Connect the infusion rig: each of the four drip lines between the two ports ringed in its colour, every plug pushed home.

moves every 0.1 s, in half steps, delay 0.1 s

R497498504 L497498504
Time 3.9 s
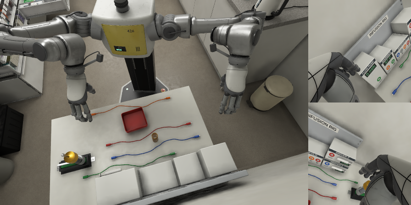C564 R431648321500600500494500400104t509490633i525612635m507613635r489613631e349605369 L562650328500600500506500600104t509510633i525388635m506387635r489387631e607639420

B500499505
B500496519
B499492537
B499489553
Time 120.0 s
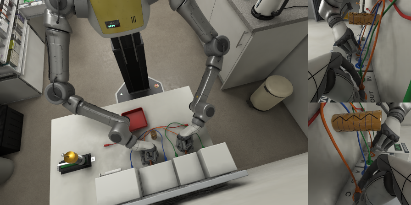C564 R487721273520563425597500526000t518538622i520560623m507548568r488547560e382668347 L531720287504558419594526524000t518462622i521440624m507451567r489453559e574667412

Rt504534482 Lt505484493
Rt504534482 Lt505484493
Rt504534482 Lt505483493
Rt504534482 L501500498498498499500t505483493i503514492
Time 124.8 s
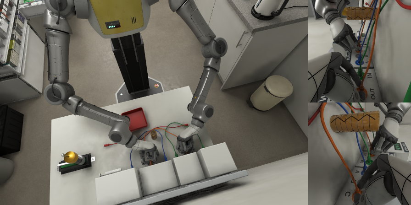C564 R487720274519564425597500525004t517535622i519563624m507548568r488547560e381668347 L532720286508556417593526527004t517464622i520437624m507451567r489454560e572671413

R484438539501508498500t500497500i499505499m500498508r501497507 L490440540500490500500t499504500m500502508r500501506
R483416532501514498500t500501500m500499508r501498507 L490418536503484499500t500501500i499497500m500502508r500501506
R480406526501520498500t500501500m500500506r500499505 L491406529504478497500t500499500m500500506r500501506
R475402523498526499500m500500502r500500504 L493402526504474497500m499500505e519484512
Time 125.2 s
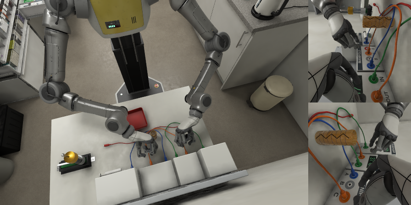C564 R484706281514564425598500517009t517532622i518569623m507546577r489544568e374668349 L531707293516557419590525535011t516469622i518430623m507453576r489456567e577670421

R468406522498532499500m500500502 L496408529504468497500e511490508
R464412522501536498500 L499412533504464497500r500500501e504496502
R459422522501540498500 L500422534504462497500
R455428522501542498500m500501501 L502430535505462498500
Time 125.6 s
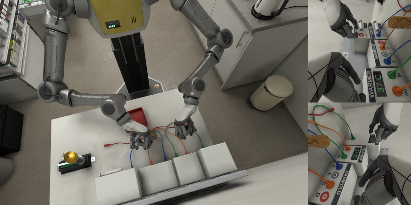C564 R477688285497564424600498495009t517533622i518569623m507546579r489544571e371668350 L532688300534559427580522555011t517468622i518430624m506453580r489456571e580668424

R451446520500542500500 L505448534506462497500
R448466518500542500500 L509466534505462496500
R444484516500542500500 L511484535505462496500
R442494517498542499500 L513496536506462497500
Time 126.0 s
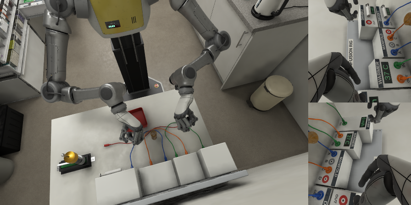C564 R466678289477565428594497467010t517533622i518569623m507547580r489544571e373671352 L534679307553560441563519575011t517468622i518430624m506454580r489456571e577670422

R440500516498542499500 L513502536506462497500
R440502516500542500500 L516504535505462496500
R440512516501542498500 L514512534505462496500
R441524514500542500500e506520519 L515524532506464497500
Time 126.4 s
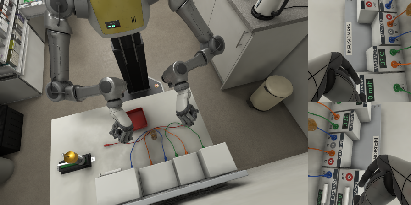C564 R453678293458565437581496441010t517533622i518569623m507547580r489544571e375676356 L539679315567561458541515590011t517468622i518430624m506454580r489456571e571675420

R440542512500542500500 L515542528506464497500
R442558508500542500500 L515560523506464497500e461530493
R442572508501540498500 L515572523506464497500e458532494
R443576506500540500500 L516574522506464497500e457530496
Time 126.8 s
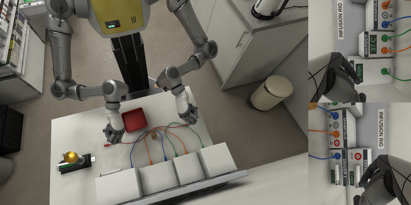C564 R440688295442566452560495420010t517533622i518569623m507547580r489544571e375681361 L542689321576561479517511598011t517468622i518430624m506454580r489456571e564681420

R445582505500540500500 L514580521506464497500e455530499
R452588506500538500500 L513586518506466497500e455528499
R461592505501534498500 L511588514504470497500e458526498
R470594502501530498500 L509588514504474497500
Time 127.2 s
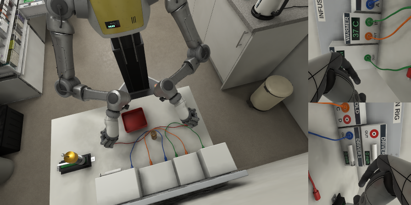C564 R429705297432567470536495407010t517533622i518569623m507547580r489544571e375688369 L546706326580560502493507600011t517468622i518430624m506454580r489456571e555688420

R478582502500524500500 L506576510504480497500
R487558502500516500500 L503556506503486499500
R494532503500508500500 L502530505
R496512503
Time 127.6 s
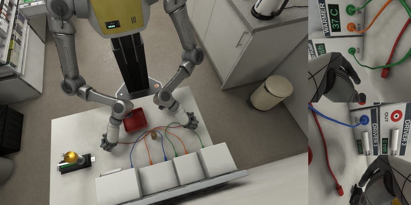C564 R425720297429567481521495402010t517533622i518569623m507547580r489544571e379692374 L547720328580559514480505598011t517468622i518430624m506454580r489456571e548692420

L499500502
hold
hold
hold
hold
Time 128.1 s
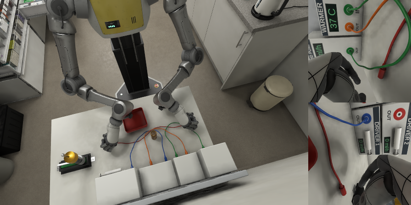C564 R424721298428567481521495402010t517533622i518569623m507547580r489544571e379693375 L547721328580559513480505598011t517468622i518430624m506454580r489456571e547692420

R501496503 L500496504
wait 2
L499498502
hold
R499500502 L502502501
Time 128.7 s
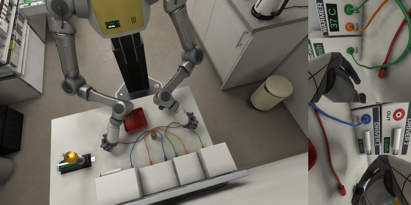C564 R425721298428567481521495402010t517533622i518569623m507547580r489544571e379692375 L547720328580559513480505598011t517468622i518430624m506454580r489456571e548692420

R499506502 L508516502500504500500
R498512504 L513532505500506500500
R498516504 L511540506
R498518504e501498498 L503540504
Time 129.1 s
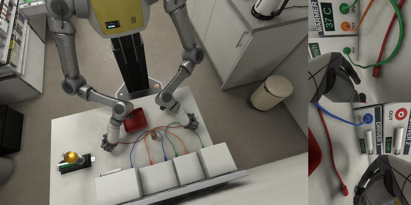C564 R424723298428567481521495402010t517533622i518569623m507547580r489544571e380693375 L549725328580559511482505598011t517468622i518430624m506454580r489456571e549692422

R499518502 L488528501
R498518499 L477516497
R499518502 L464506495
R499516502 L460500495e477502479
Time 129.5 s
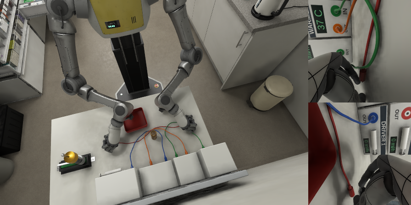C564 R424727298428567481521495402010t517533622i518569623m507547580r489544571e379693376 L547731328580559511482505598011t517468622i518430624m506454580r489456571e546694422

R501512503 L456498493
R499510502 L460498495
R499510502 L466500496
R499508502 L474498498
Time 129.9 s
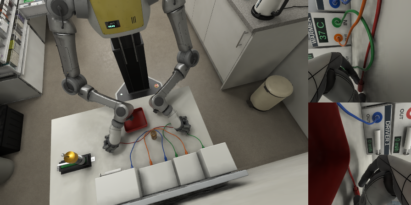C564 R424730298428567481521495402010t517533622i518569623m507547580r489544571e380693376 L538731326580559511483505598011t517468622i518430624m506454580r489456571e541694419

R501508503 L485502499
R499506502 L496506500
R499506502
R499506502
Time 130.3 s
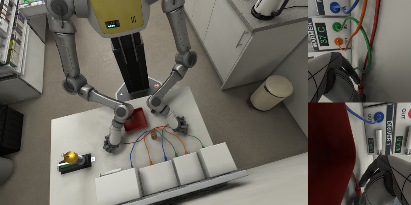C564 R424731298428567481521495402009t517533622i518569623m507547580r489544571e380693377 L536731326580559511483505598011t517468622i518430624m506454580r489456571e538695418

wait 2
Rt500501500i500499500 Lt500498500i500502500
Rt500504500i500496500 Lt501495500i501505500
hold
Ri500496500 Li501505500
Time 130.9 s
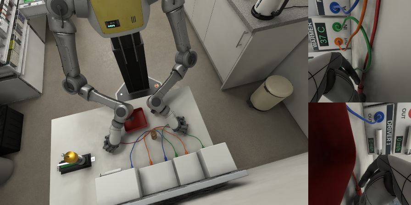C564 R424731298428567481521495402008t517533622i518567623m507547580r489544571e380694377 L536731326580559511483505598009t517468622i518432624m506454580r489456571e538695417

Rt501504500i501495500 Lt501495500i500505500
Lt501495500i500505500
Ri501495500 L502506501t501495500i500506500
Rt501504500i501495500 Lt501494500i501506500
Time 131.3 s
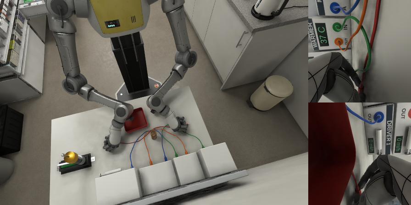C564 R424731298429567481521495402003t517536622i519563624m507547580r489544571e380694377 L535731326580559511483505598005t517466623i519437625m506454580r489456571e538695417

Ri501495500 Li501506499
Rt500501500i500498499 Lt501494500i501507499
R498508504t500503499i501495497m500500499r500500499 Lt501496499i501505498
Rt501507497i502491495m500500496r500500497 Lt501492497i502509495m500499498r500500498
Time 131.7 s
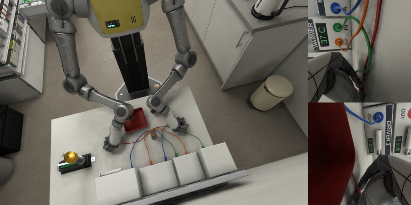C564 R424731298429567481521494402002t517537622i519563624m507547580r489544571e380694376 L535731326580559511483505598001t517464623i519438626m506454580r489456571e538695417

Rt501509497i502490495 Lt501488495i502513493m501500496r500500497
Rt500508497m500500497r500500497 Lt501488496r500500497
Rt500508498m500500497r500500497 Lt501488496m500500497r500500497
Rt500508498m500500497r500500497 Lt501489496i502512494m500500497r500500497
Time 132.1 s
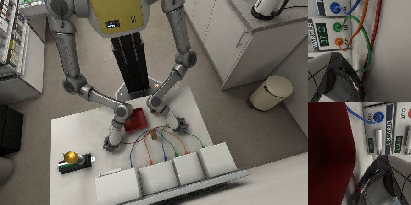C564 R424731298429567481521495402000t518538621i519561623m507547576r489544568e380694377 L535731326580559511483506598000t518463622i519440624m507453576r489456568e538695417

R501504503 L503504504t501489496m500500497r500500497
R500496504t500508498m500500497r500501497 L502496505t501489496m500500497r500499497
R499484506 L501484507t501489496m500500497r500499497
R495470513t500508498i501492497m500500497r500501497 L500470513
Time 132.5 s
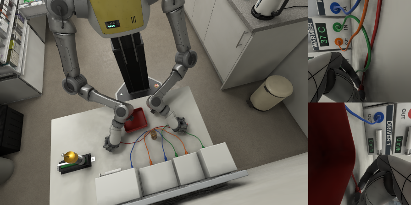C564 R424731298429567481521495402000t518538622i519561623m507547572r489544564e380694377 L535731326580559511483505598000t518463622i519440624m507453572r489456564e538695418

R494464520t500505498i501495498m500500497r500501497 L497464519t501492498i502509496m500500497r500499497
R496476516t500503499i500497499m500501497 L496476516t500494499i501507498m500499498r500499498
R499490506500502500500t500503499m500501499r500501500 Lr500499499
R500498500t500503499m500500501 Li501507497m500499501r500500501
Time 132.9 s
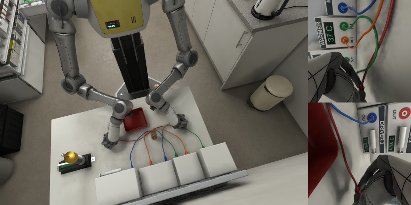C564 R424725300429568481521495402002t518537622i519561623m507548568r489546561e379694377 L535725329580559511483505598001t517463623i519440625m507452569r489454561e540695419

L500500500
hold
hold
hold
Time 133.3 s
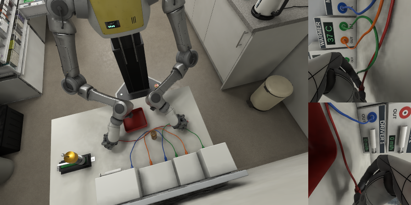C564 R424725300429567482520495402001t517537622i519561623m507548570r489546562e379694377 L535725328580559511483505598001t517463623i519440625m507452570r489454562e540695419

hold
hold
R498488508500498500500 L498488508
R495472513t500504499r500500501 L496472516498502499500
R492448523498496499500e479494496 L494448524498506499500e521494507
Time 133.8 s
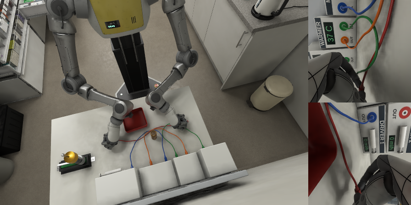C564 R424725300429567481521495402001t517537622i519561623m507548570r489546562e378694377 L535725329580559511483505598001t517463623i519440625m507452570r489454562e540695419

R491430529498494499500e474490493 L491432529500508500500e526492507
R490420537500490500500t500505498i501496498r500500499 L490420536501510498500t501492497i502508496e526492507
R490420542502488501500t500506498i501495498m500501499 L490420542501510498500t501491497i502509495m500500499r500499499
R487426547502488501500t500507498i501494498 L489426548501512498500t501490497i502510495e504508527
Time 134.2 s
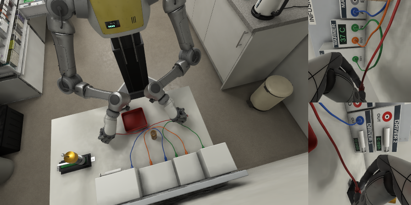C564 R422712306430568477526494404001t517537622i519561623m507548570r489546562e373692377 L533712334581559506488506599001t517463623i519440625m507452570r489454562e545694422

R486436549499488502500t500508498i501493497m500501499r500500499e488512528 L488434550500512500500t501489496i501511494m500500498e483520541
R487452543499490502500t501509497i502491496m500500499e503524542 L489452544500510500500t501488496i502512494r500500499e472526542
R492468532499492502500t501510496i502490495e513524540 L492468532501506498500t501487495e471522530
R496484516t501510496r500501499e510514521 L496484516501504498500t501487495i502513493m500499500e480512517
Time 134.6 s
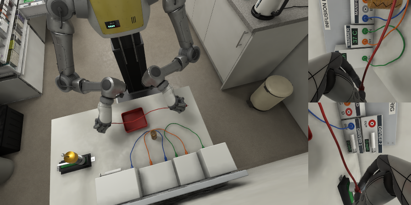C564 R420699315433568471534494406001t518538622i519561624m507549568r489546561e370694382 L531699343581559499497506600001t517463623i519440625m507452568r489453561e543697429

Rt501510496 Lt501489496i501511494
R500500500t501507498i501493497 Lt501492498i502508497
Rt500504499i500496499 L499500502t501493498i501507497
Rr500499501 Lt501493498m500501501r500500501
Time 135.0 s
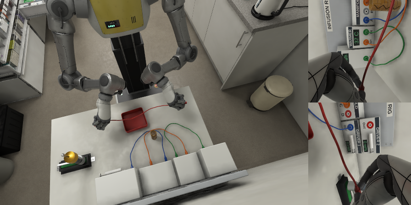C564 R419698316433567470536494407001t518538622i519561623m507549568r489547560e371696385 L531697345581559498499505600001t517463623i519440625m507451568r489454560e541699432

Rm500500501 Lt501493498
R500498504 Lt501493498
R500498504
hold
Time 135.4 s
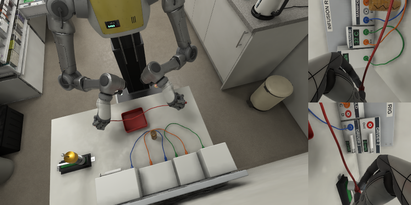C564 R419697317433567470536494407001t518538622i519561624m507548569r489546561e371696385 L531697345581559498499505600001t517463623i519440625m507452569r489454561e541699432

hold
hold
R499496502502496501500e501502503 L499492502501504498500
R499492502503490504500e500504509 L496484500504510497500
R501484503503480506500e494504511 L495472497507518495500
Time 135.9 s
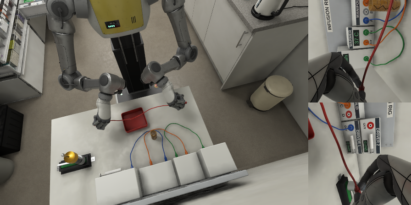C564 R419697317433567469538495407001t518538622i519561624m507548569r489546561e371696386 L530696345581558497501505600001t517463623i519440625m507452569r489454561e541699432

R501478503504472509500e482496504 L491464495510524494500
R499472502506468510500t500506498i501494497e469486491 L487454491511530492500
R500468500505466512500t500507498i501493497m500500499 L479450484511532492500
R502464496505464512500t501508497i502492496 L468450474511534492500t501492497i502509495
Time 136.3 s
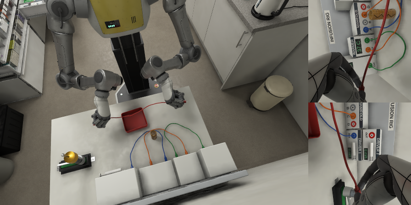C564 R420692316435564459555502417001t518538622i519561624m507548569r489546561e367696386 L528689342583555486519497598001t517463623i519440625m507452569r489454561e545696429

R504460493505464512500t501509497i502491496r500501499 L460452464513534493500t501490497i502510495m500499499r500500499
R504456488506466510500t501510496i502490495 L450456454514534491500t501489496i502511494
R507454483508466511500t501511496i502489494 L443462445514532491500t501488496i502512494
R509456478507464513500t501511496 L437472440511532492500t502487495i503513493
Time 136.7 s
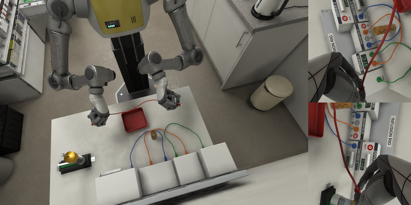C564 R421684314442561446574510433001t518538622i520561624m507548568r489547560e360690381 L519679333581551471541487590001t517463623i519440625m507451568r489454560e547691418

R514458473505464512500t501511496 L433482434511534492500t502486495i503514493
R516462470506466510500t501511496i501490495 L432492431511534492500t501486495e487466434
R518464466506466510500t501511496 L430502427512532495500t502487495
R519470460506468510500 L432512426512532495500
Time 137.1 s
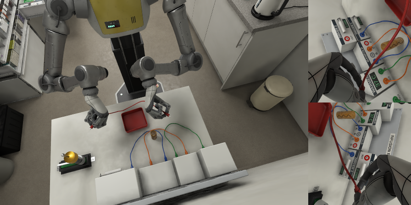C564 R424676307452559435587520454000t518538622i520561624m507548568r489547560e356682372 L505676319576549457559476577000t518462622i522440625m507451568r489454560e543685404

R520476456506468510500 L433522425510532494500
R521486455504468509500 L437532427510530494500
R522492453504470509500 L443542428510530494500
R522500453504470509500 L448552430509530496500
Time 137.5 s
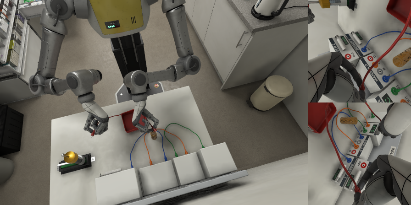C564 R429673297463559428593528476000t518538622i519561623m507548568r489547560e353673363 L491682303569549447572466561000t518462622i522441625m507451568r489454560e537679393

R522506453505470507500 L454560433509530496500
R521514455505470507500 L461568437509528496500
R520520456504472509500 L466574440509528496500
R519528460504472509500 L475584444509528496500
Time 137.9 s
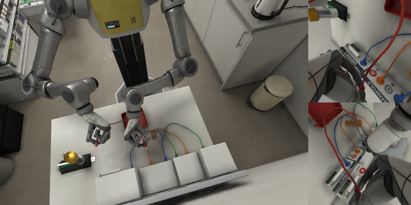C564 R433675286475560424594535496000t518538622i519561623m507548568r489547560e351666358 L481695288560550438580459544000t518462622i522441625m507451568r489454560e532675386

R516534465505472507500 L483588451509526496500
R513536471505474507500 L492590460508524497500
R510536476503478506500 L497582467508522497500
R507530486502484505500 L500564478505518498500
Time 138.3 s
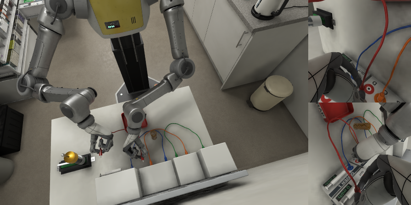C564 R437683278486561422590541516000t518538622i519561623m507548568r489547560e351661354 L476715277550553431584452525000t518462622i522441625m507451568r489454560e527672382

R504520493501488503500 L505544487503512499500t504487496i500514492
Rt501510496i501492496 L505522496t504487496
Rt501506498i500495498 Lt504488496i499512493
R503498504t501505499i500496499 Lt504492498i499508496
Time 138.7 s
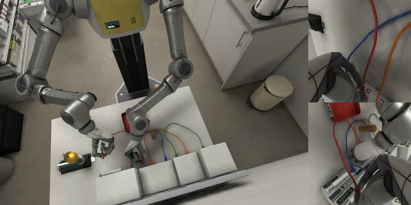C564 R437686277490561422588542521001t518538622i519561624m507548568r489547560e350660354 L476721274547553429585452520000t517463623i521441625m507451568r489454560e526672382

Rr500499501 Lt503493498i500507496
L503498504500502500500t503493498i501507497
Rt501505498m500500501 Lt503493498
R504496502 L501498503t503493498m500500501r500500501
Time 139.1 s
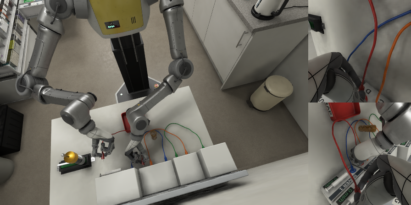C564 R437686277490561422588542521001t518538622i519562624m507548568r489546561e350660354 L476721274546553429585452519001t517463623i519440625m507451568r489454560e526672382

Lt503493498
Lt503493498
Lt503493498
Lt503493498
Lt503493498
L502498501500496500500t503489496i502512494m500501501r500501501
L505498496498492499500t504483493i503517490
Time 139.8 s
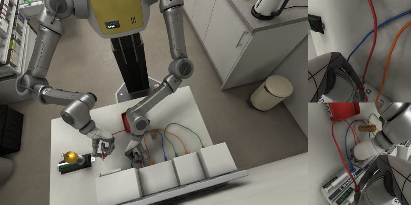C564 R437686277490561422588542521001t518538622i519562624m507548569r489546561e350660354 L476721274546553429585452520001t517463623i519440625m507452569r489454561e526672382

L506496492496492498500t504481493i504518489m499500500r500500499
L506498492i503518489
L504498493t504482493m500499499
R503498504501500503500 L504498497t504482493
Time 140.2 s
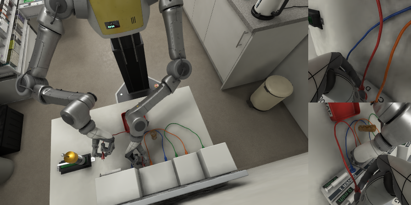C564 R437686277490561422588542521001t518538622i519562624m507548569r489546561e350660354 L477721272549552430584451523000t517462623i519440624m507451569r489454561e524671381

L503498499t505480491i504519488m500500499
R502498501500500500500 L503498499t505480492i504519489
L503498499
L503498499t505476490i505522486
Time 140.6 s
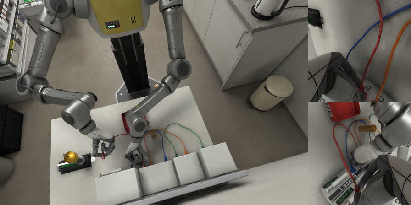C564 R437686276489562422588542521001t518538622i519562624m507548569r489546561e351660353 L477720272549552430584451523000t518462623i519441624m507451568r489454560e523671381

L504498497t506473487i506525483
L505498496t506470485i507528480
Lt506467482i507530477
Lt507464480i508532474
